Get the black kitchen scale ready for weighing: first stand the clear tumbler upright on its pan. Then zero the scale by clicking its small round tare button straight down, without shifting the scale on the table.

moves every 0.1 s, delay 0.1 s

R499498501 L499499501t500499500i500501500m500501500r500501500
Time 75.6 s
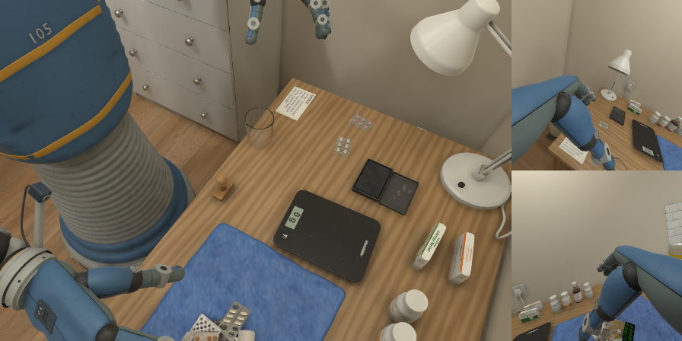C556 R470639281581557512539463416154t526483696i537667699m507668700r478668694e368517298 L517630446511566426401501486154t526517696i537333699m507332700r478331694e460487483

L494504495502502500500t500491502i500509501m500509500r500509500
L487513487505505500500t500488501i500513501m500512500r500512500
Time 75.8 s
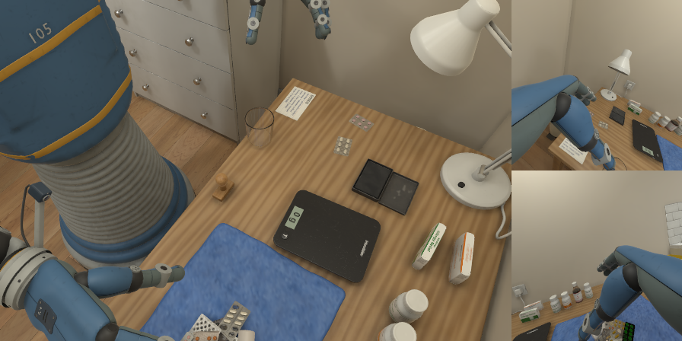C556 R470639281581557512539463416154t526483696i537667699m507668700r478668694e368517298 L517631446511567426401501486152t527514697i537337699m507335700r478334694e460487483

L481523478508510500500t500485501i500514501m500512500r500512500
L478529472511513500500t500488500i500512500m500512500r500512500
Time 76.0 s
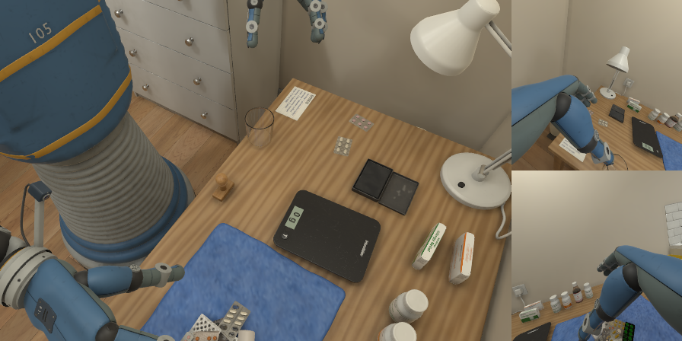C556 R470639281581557512539463416154t526483696i537667699m507668700r478668694e368517298 L514634443508569428400502491132t527504698i537347700m507344699r478343694e460489479

R499499500 L478531471514516499500t500498500i500502500m500501500r500507500e501517451
L480531471515517499500t500488501i500507500m500505500r500506500e496516449
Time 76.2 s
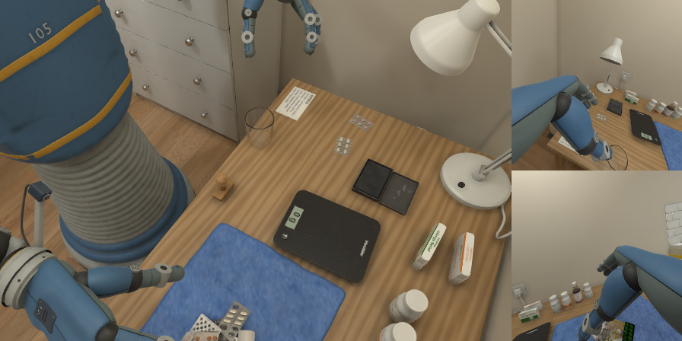C556 R470639281581557512539463416154t526483696i537667699m507668700r478668694e368517298 L511638439504573431400502497122t527499698i537353700m507350700r478349694e461490476

L482532472515517499500t500498500i500501500m500501500e494517449
L483534471514517500500t500487501i500507501m500505500e494520450
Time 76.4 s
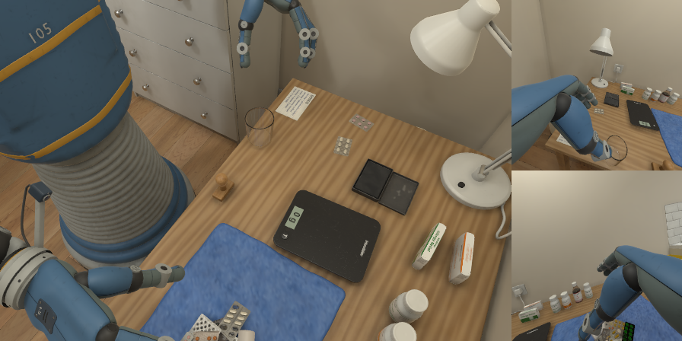C556 R470639281581557512539463416154t526483696i537667699m507668700r478668694e368517298 L507645434496580440400502509114t527493699i537355700m507351700r478352694e460494464

L486534473513515500500t500503499i500499500m500503500
L488533476511512500500t500495500i500504500
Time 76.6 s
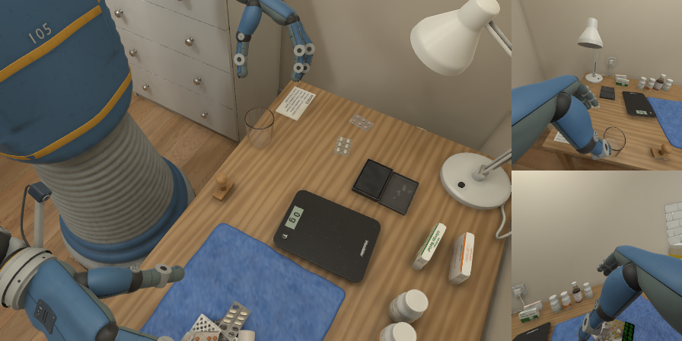C556 R470639281581557512539463416154t526483696i537667699m507668700r478668694e368517298 L504652430491584447402501519109t527490699i537357701m507353700r478353694e458497457

L492525483507508499500t500506499i500497499
L495515491m500501500
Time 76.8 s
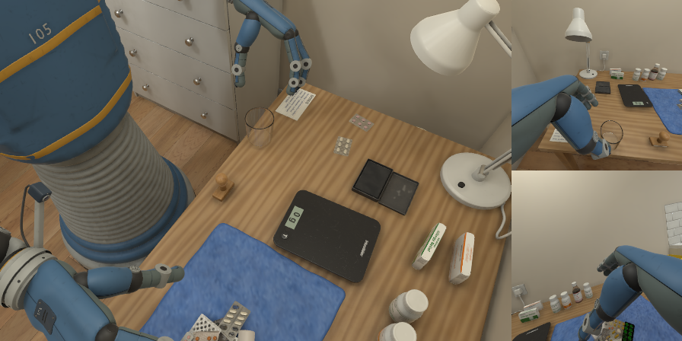C556 R470639281581557512539463416154t526483696i537667699m507668700r478668694e368517298 L502657426488587452403500524110t527491698i537357700m507353700r478353694e458500451

L498506497502502499500
Li500499500
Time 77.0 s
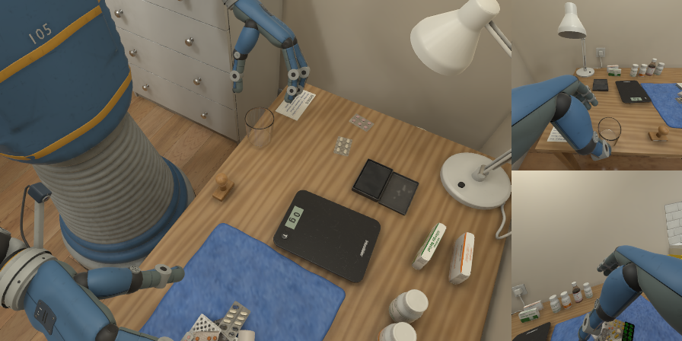C556 R470639281581557512539463416154t526483696i537667699m507668700r478668694e368517298 L502659425488587453403500526115t527495698i537354700m507354700r478353694e458501449

L499499501500500500500
hold
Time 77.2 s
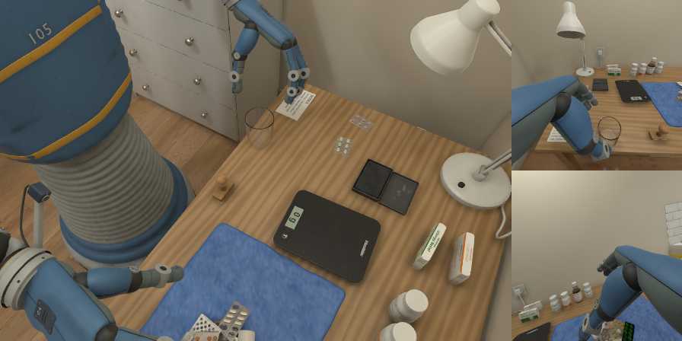C556 R470639281581557512539463416154t526483696i537667699m507668700r478668694e367517298 L502659425488588453403500526116t527496698i537354700m507354700r478353694e458501449

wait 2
L500498502
L500497503
hold
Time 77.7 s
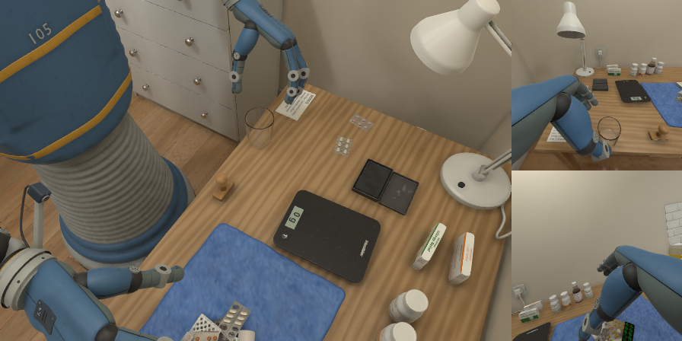C556 R470639281581557512539463416154t526483696i537667699m507668700r478668694e367517298 L502659425488588453403500526116t527496698i537354700m507354700r478353694e458501449

L499498502
hold
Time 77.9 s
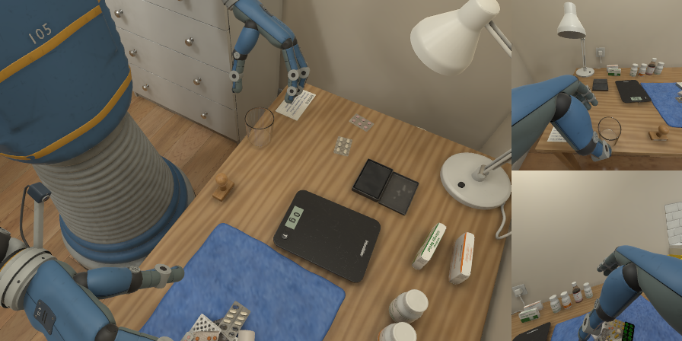C556 R470639281581557512539463416154t526483696i537667699m507668700r478668694e367517298 L502658426488587453403500526116t527496698i537354700m507354700r478353694e458501449

hold
L499501500t500499500i500501500m500501500r500501500
L498509495t500495500i500505500m500505500r500505500
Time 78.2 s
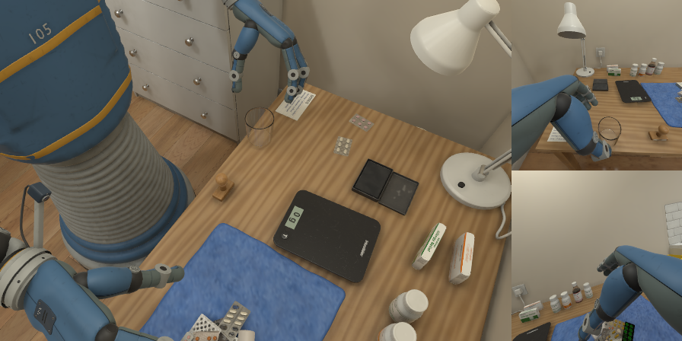C556 R470639281581557512539463416154t526483696i537667699m507668700r478668694e368517298 L502658425488587453403500526116t527496698i537354700m507354700r478353694e458501449

L497520489
L495530483t500495500i500505500m500505500r500505500
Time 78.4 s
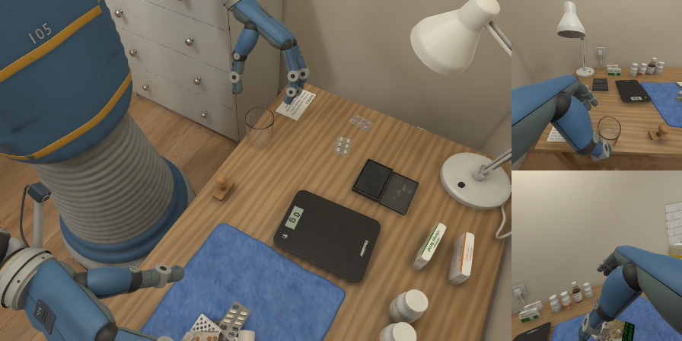C556 R470639281581557512539463416154t526483696i537667699m507668700r478668694e368517298 L502660425488587453403500526110t527493698i537357700m507357700r478356694e458502449

L494536480t500495500i500505500m500505500r500505500e513539472
L494536481i500502500m500501500e512539472
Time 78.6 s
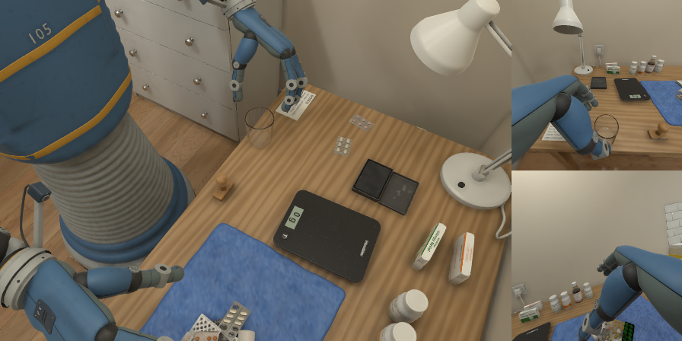C556 R470639281581557512539463416154t526483696i537667699m507668700r478668694e368517298 L501667421487587453403500526103t527490698i537361700m507361700r478360694e461509444

L494533483t500487500i500507500m500504500r500503500e509536475
L495527487500500500500t500496500i500503500m500502500e507530480
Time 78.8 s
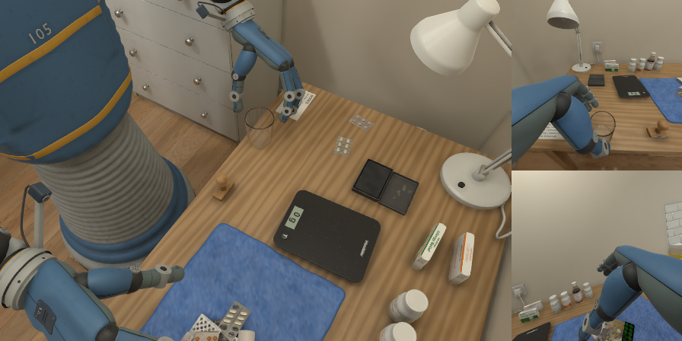C556 R470639281581557512539463416154t526483696i537667699m507668700r478668694e368517298 L500671418487587453403500526100t527487698i537362700m507361700r478362694e462512441

L496521490t500502500i500501500
L498512494i500498500
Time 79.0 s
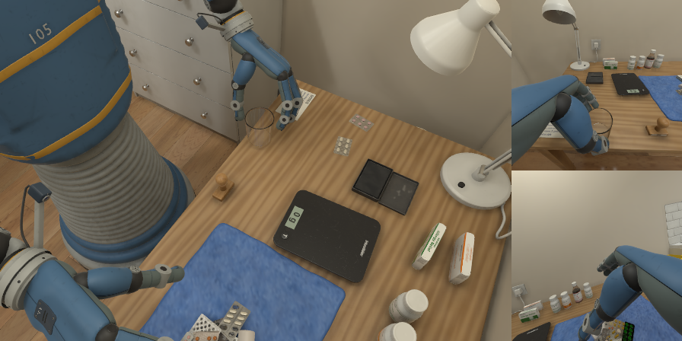C556 R470639281581557512539463416154t526483696i537667699m507668700r478668694e368517298 L499676416487587453403500526092t527482698i537365700m507363700r478362694e463517438

hold
Lt500501500
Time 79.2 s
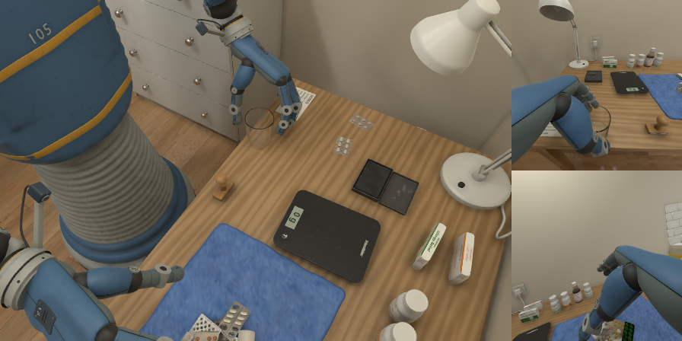C556 R470639281581557512539463416154t526483696i537667699m507668700r478668694e368517298 L499678415487587453403499526097t527486698i537364700m507363700r478362694e464520436

L499499501
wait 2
Lt500491500i500509500m500508500r500508500
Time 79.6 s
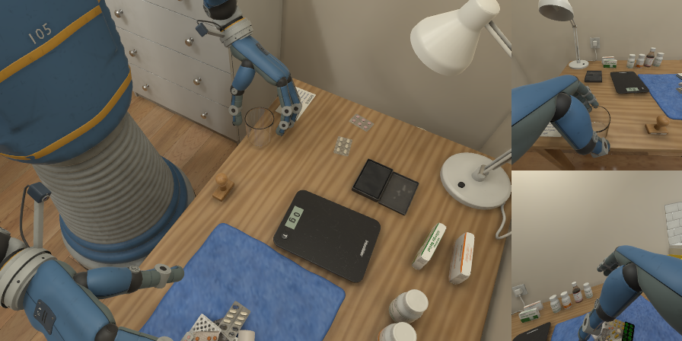C556 R470639281581557512539463416154t526483696i537667699m507668700r478668694e368517298 L499678414487588453403500526097t527487698i537364700m507363700r478362694e463520436

Lt500488500i500512500m500512500r500512500
Lt500488500i500512500m500512500r500512500
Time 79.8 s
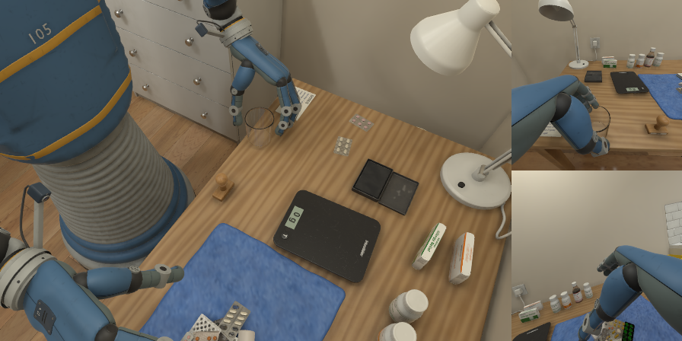C556 R470639281581557512539463416154t526483696i537667699m507668700r478668694e368517298 L499678414487588453403500526082t527480698i537372700m507371700r478370694e463520436

Lt500490500i500512500m500512500r500512500
Lt500491500i500505500m500505500r500505500
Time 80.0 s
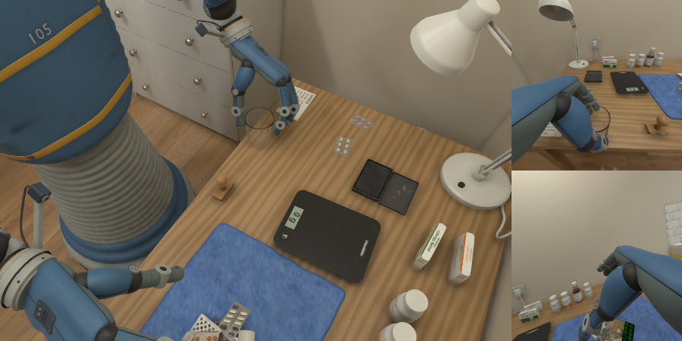C556 R470639281581557512539463416154t526483696i537667699m507668700r478668694e368517298 L499678414487588453403500526071t527474698i537378700m507377700r478377694e463520436

Lt500502500i501500500m499500500r500505500
Lt500496499i500502499m500500499
